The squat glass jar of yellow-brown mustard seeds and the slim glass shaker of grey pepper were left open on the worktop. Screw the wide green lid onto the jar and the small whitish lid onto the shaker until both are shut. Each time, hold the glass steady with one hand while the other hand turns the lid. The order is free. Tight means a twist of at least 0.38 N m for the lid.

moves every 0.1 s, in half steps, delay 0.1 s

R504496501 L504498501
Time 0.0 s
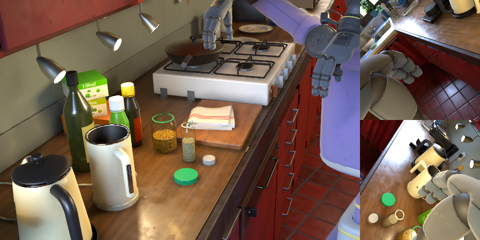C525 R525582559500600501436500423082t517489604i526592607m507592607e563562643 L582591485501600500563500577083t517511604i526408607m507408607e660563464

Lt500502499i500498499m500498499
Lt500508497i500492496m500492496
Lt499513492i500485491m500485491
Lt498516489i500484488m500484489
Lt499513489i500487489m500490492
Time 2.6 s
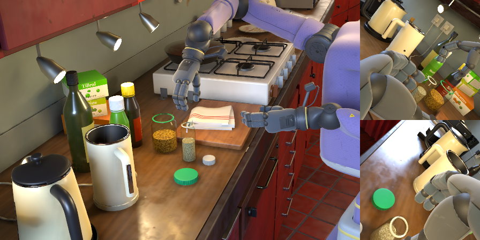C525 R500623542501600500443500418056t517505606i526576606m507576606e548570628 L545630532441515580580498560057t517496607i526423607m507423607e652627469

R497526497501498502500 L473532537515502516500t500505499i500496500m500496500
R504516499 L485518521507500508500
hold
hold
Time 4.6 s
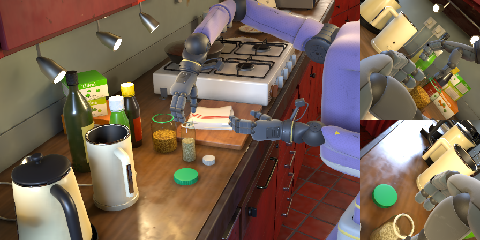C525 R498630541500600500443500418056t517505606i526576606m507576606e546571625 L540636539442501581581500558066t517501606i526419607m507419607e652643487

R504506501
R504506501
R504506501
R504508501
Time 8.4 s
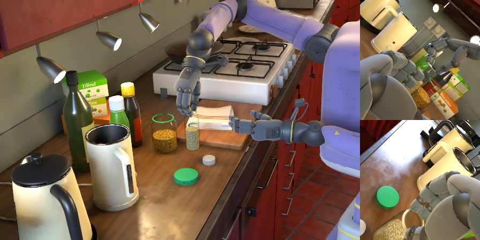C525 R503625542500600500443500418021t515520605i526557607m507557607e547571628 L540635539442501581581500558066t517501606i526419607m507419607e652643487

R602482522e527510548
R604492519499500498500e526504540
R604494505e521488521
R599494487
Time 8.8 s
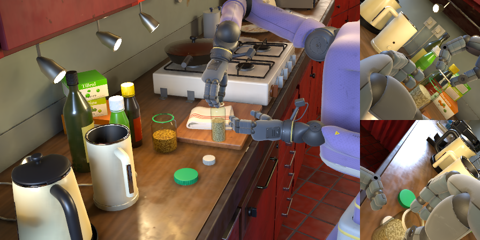C525 R524623546500600499443499418021t515520605i526557607m507557607e553572638 L540635539442501581581500558066t517501606i526419607m507419607e652643487

R582494467
R562496455
R545498453t508539482i500473485m500484493
R534496461
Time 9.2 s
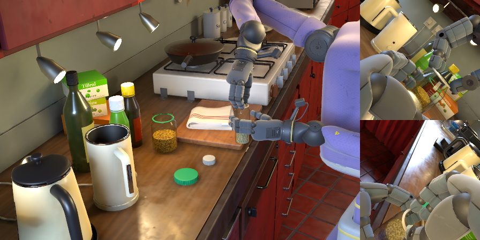C525 R539622538500600500443499418021t515520605i526557607m507557607e553566633 L540636539442501581581500558066t517501606i526419607m507419607e652643487

R528496469500498500500
R522496475
R514496485
hold
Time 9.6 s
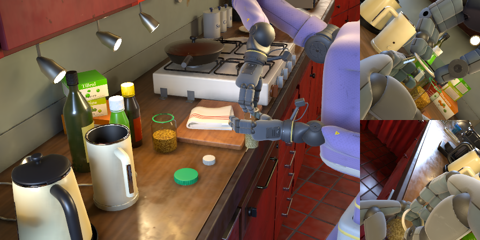C525 R544622531500600500444500417021t516520605i526557607m507557607e552558624 L540635539442501581581500558066t517501606i526419607m507419607e652643488

hold
L502496501501500502500
hold
hold
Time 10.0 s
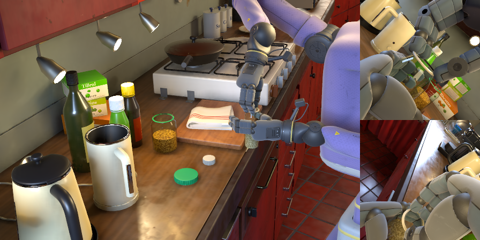C525 R544622531500600500444500417021t516520605i526557607m507557607e552558624 L540636539442500581581500558066t517501606i526419607m507419607e652644488

L502496499t500496500i500505500m500505500
L500496500
L498496499t500496500i500505500m500505500
L498496499t500496500i500505500m500505500
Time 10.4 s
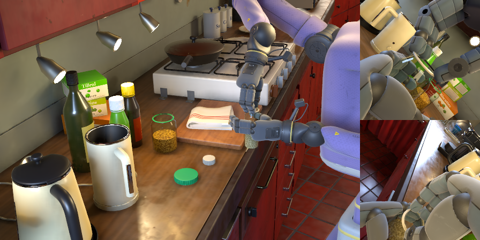C525 R544622531500600500444499417021t516520605i526557607m507557607e552558624 L540635539442500581581500558059t517498606i526423607m507423607e652644488

L498498499i500505500m500505500
Lt500496500i500505500m500505500
Rt509539481 L500496500t500496500i500505500m500505500
Li500505500m500505500
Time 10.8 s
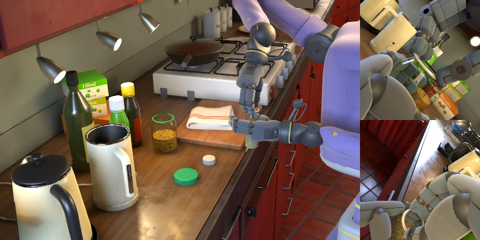C525 R544622531500600500444499417021t516520605i526557607m507557607e552558624 L539636538442500581581500558050t517494606i526429607m507429607e651643489

Lt500502500i500505500m500505500
Li500505500m500505500
Li500505500m500505500
Lt500501500i500505500m500505500
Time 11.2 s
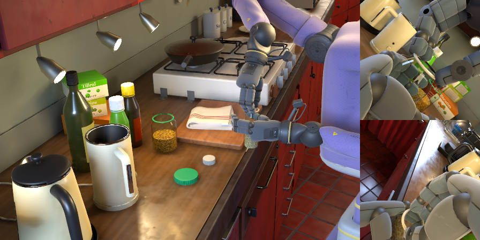C525 R544622531500600500444499417021t517520605i526557607m507557607e552558624 L538635538442500581581500558044t517494606i526435607m507435607e651643489

Li500505500m500505500
Li500505500m500505500
Li500505500m500505500
Li500505500m500505500
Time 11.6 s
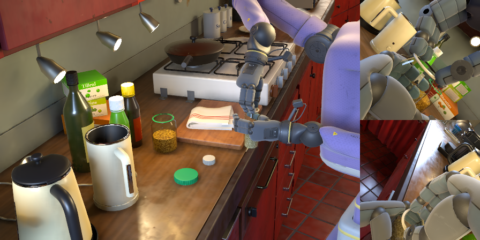C525 R544622531500600500444499417021t517520605i526557607m507557607e552558624 L538635538442500581581500558038t517495606i526441607m507441607e651643489

Li500505500m500505500
Li500505500m500505500
Li500505500m500505500
Li500505500m500505500
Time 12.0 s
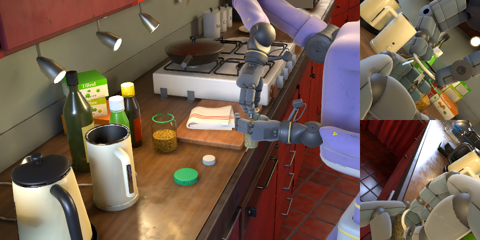C525 R544622531500600500444499417021t517520605i526557607m507557607e552558624 L538635538442500581581500558032t517495606i526447607m507447607e651643489

Li500506500m500506500
Li500506500m500506500
Lt500494500i500502499m500501499
Lt500491500i500502498m500500499
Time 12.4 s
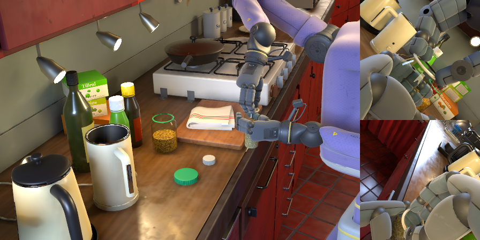C525 R544622531500600500444499417021t517520605i526557607m507557607e552558624 L538635538442500581581500558026t517495606i526454607m507454607e651643489

Lt500489499i500504498m500502499
Lt500491499i500506498m500504499
Lt500493499i500507499m500505500
Lt500495500i500506499m500504500
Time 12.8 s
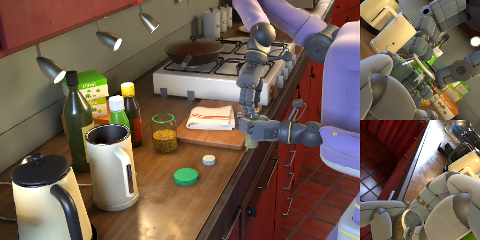C525 R544622531500600500444499417021t517520605i526557607m507557607e552558624 L538635538442500581581500558012t517484605i526457605m507457605e651643489

Rt507539482 Lt500495500i500506499m500504500
Lt500494499i500505498
Lt500493499i500505498
hold
Lt500494500i500506497m500503499
Rt505530489i500479490m500488495
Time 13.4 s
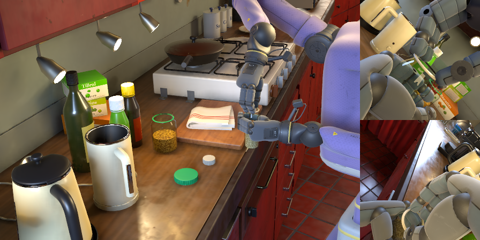C525 R544622531500600500444500417021t517520606i526557607m507557607e552558624 L538635538442500581581500558004t517480605i526461605m507461605e651643489

Rt502511498i500492498m500496499 Lt500493499i500507496m500504498
R502498499500498500500t500499500i500501500m500501500 Lt500491499i500508496
R502496499t500497500i500503500m500503500
R504496501500502500500t500496500i500505500m500505500 Lt501491498i500507496
R504494501t501486499i500517499m500516499
R502492501t501483499i500519499m500518499 Lt501490498i500509495m500504498
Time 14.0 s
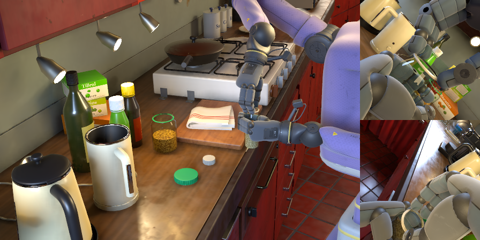C525 R544622531500600500444500417028t516516606i526560607m507560607e552558624 L538635538442500581581500558000t517478604i526462604m507462604e651643489

R501480502t500488499i500514499
R496470501500496500500t500496500i500506500m500506500
R472466504500482500500 Lt500490499i500509495
R444474508498466501500
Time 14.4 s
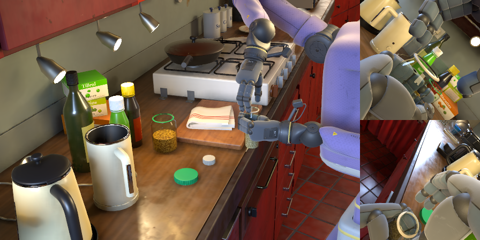C525 R543619531500600500444500417060t517502605i526578606m507578606e553557625 L538635538442500581581500558000t518475603i526463603m507463603e651643489

R436494511498454501500e471572521 Lt500489497i500510494m500504498
R443514511501448502500 Lt501488497i500511494
R448526509501444502500 Lt501487497i500511493
R456530507499442502500
